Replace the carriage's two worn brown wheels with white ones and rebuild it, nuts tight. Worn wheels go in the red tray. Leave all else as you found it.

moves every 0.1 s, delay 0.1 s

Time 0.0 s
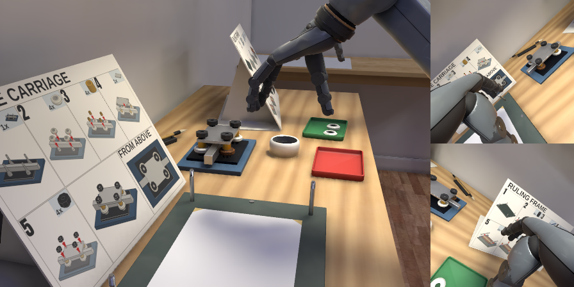C519 R576542556500600500408500538096t517487622i529606624m506607625r482607621e666532595 L537542432499600501593501462096t517513622i529394623m506393625r482393621e617548379

hold
R500497500 L500497500
R500491500e500491500 L500491500e500491500
R500483500e500482500 L500483500e501482500
R501476500e500477500 L501477500e500477500
R501473500e498477500 L501473500e497477500
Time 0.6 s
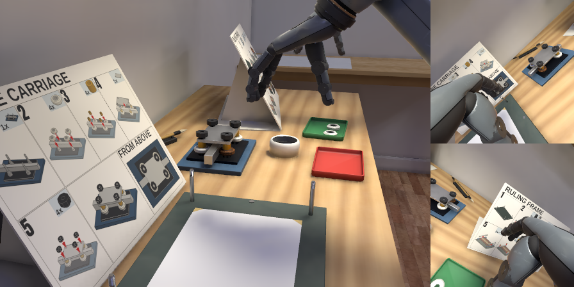C519 R576537556500600500408500538096t517487622i529606624m506607625r482607621e666528595 L537537432499600501593501462096t517513622i529394623m506393625r482393621e617544379

R500475500e498478500 L500475500e497478500
R499480500e500480500 L499480500e500480500
R500481500e501480500 L500481500e501480500
R501482500e501480500 L500482500e502480500
R501487500e503483500 L501487500e504483500
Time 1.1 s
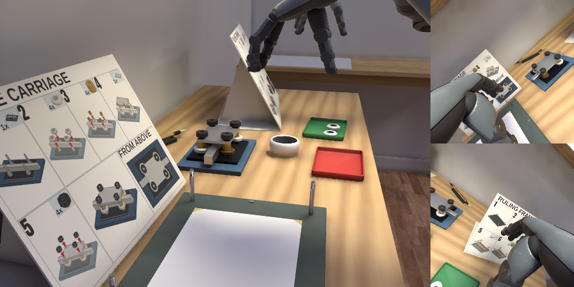C519 R576523556500600500408500538096t517487622i529606624m506607625r482607621e666514595 L537523432499600501593501462096t517513622i529394623m506393625r482393621e616530379

R500495500
L500499500
L499500500
hold
hold
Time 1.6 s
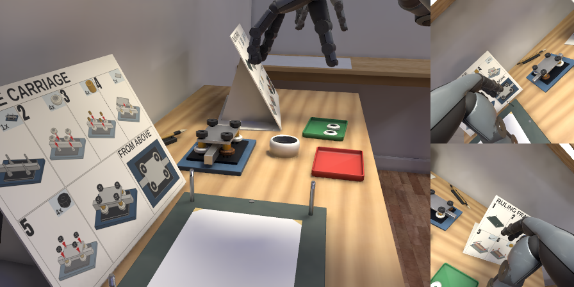C519 R576522556500600500408500538096t517487622i529606623m506607625r482607621e666512595 L537522432500600501593501462096t517513622i529394623m506393625r482393621e617528379

B500500498
B501500488
B503500472
R500500502 L500500502 B504500454
B505500441
